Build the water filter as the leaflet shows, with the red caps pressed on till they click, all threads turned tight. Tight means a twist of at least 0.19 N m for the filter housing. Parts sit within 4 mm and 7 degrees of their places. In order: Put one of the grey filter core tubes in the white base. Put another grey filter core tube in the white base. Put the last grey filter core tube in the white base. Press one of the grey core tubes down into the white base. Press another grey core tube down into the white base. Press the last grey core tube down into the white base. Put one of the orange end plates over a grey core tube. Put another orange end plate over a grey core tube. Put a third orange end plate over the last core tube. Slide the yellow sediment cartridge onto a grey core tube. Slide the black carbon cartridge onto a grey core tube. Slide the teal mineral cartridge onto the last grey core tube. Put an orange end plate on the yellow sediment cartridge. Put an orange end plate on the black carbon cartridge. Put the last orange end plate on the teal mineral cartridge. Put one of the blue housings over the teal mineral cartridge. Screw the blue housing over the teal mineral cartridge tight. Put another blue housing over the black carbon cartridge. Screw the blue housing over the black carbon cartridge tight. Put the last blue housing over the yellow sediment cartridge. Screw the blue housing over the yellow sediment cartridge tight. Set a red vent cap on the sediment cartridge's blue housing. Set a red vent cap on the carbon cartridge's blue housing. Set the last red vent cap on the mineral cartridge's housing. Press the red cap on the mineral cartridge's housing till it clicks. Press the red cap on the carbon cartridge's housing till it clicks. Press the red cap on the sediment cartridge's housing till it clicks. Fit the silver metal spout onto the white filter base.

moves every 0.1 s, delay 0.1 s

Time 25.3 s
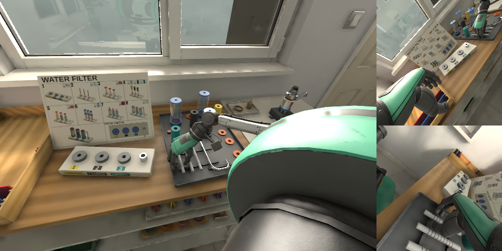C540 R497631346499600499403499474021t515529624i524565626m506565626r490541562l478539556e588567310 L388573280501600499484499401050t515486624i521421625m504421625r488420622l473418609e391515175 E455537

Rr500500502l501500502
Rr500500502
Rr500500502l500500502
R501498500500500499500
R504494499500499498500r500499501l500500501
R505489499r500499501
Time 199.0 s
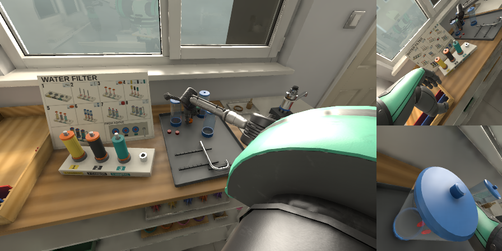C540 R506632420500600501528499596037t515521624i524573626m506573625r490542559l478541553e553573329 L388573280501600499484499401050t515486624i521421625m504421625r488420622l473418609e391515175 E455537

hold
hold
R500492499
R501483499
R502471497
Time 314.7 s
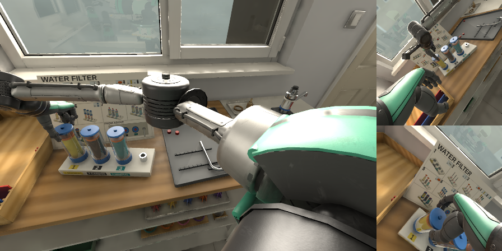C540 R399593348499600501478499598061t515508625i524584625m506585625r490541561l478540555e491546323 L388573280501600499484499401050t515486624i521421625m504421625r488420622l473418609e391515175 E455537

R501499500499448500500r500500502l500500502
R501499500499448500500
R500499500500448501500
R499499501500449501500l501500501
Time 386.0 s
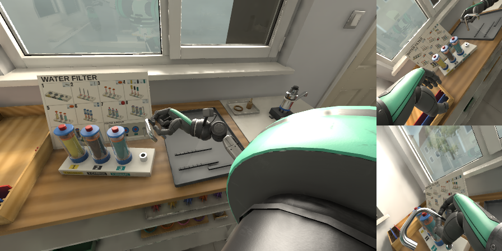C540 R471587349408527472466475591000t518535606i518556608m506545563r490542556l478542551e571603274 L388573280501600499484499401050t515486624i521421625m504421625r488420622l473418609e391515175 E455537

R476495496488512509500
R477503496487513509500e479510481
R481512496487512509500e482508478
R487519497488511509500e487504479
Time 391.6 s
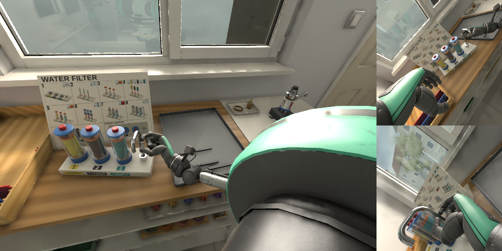C540 R460605348401488499499496600004t521533607i518559609m506545563r490543556l478542551e580594288 L388573280501600499484499401050t515486624i521421625m504421625r488420622l473418609e391515175 E455537

R537492503t497495501i499506499r500498506l501497504
R543486505t497491500i499509500m500500506r500500504l501499504
R539485505t498492500i499508500m500500506r500500503l500500503
R529487504r500500502l500500503
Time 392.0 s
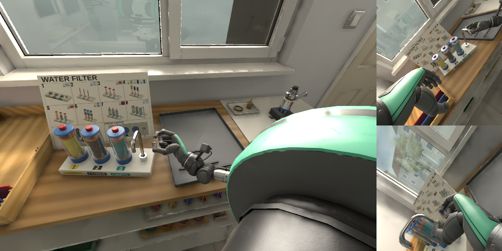C540 R473602349401489499500496600014t519526607i518567608m506544569r490541561l479539555e590582290 L388573280501600499484499401050t515486624i521421625m504421625r488420622l473418609e391515175 E455537

R515492502t499499499r500500502
Rr500500502
R500499500t499500500r500500502l501500502
Rr500500502
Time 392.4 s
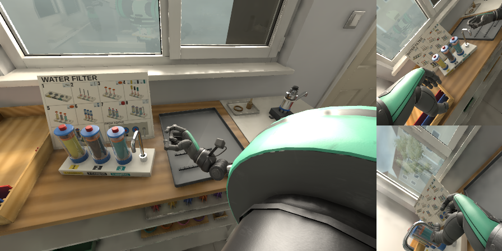C540 R481599350401489499499495600021t517522606i517572608m506544574r490541564l478539558e596575291 L388573280501600499484499401050t515486624i521421625m504421625r488420622l473418609e391515175 E455537

hold
hold
hold
Rr500499500
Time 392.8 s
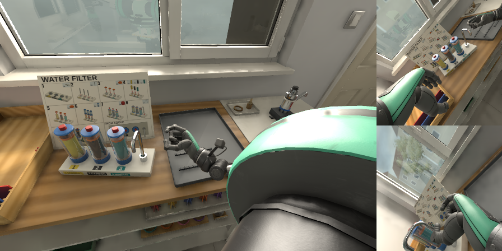C540 R481599350401488499499495600021t517522607i517572608m506544574r490541566l479539560e596575291 L388573280501600499484499401050t515486624i521421625m504421625r488420622l473418609e391515175 E455537

hold
hold
hold
hold
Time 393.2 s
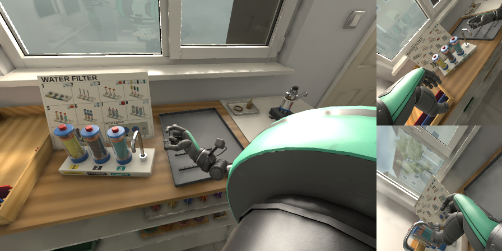C540 R481599350401488499499495600021t517522607i517572608m506544574r490541566l479539560e596575291 L388573280501600499484499401050t515486624i521421625m504421625r488420622l473418609e391515175 E455537

done
